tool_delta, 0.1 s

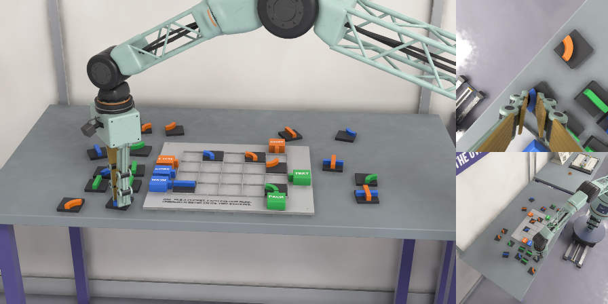R -269 891 1520, 0 100 0, -51 0 86, 16. Base. Camera 926, 0 45 89, 100 0 0

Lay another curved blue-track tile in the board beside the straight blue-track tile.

R500500491500500500484 B500500500
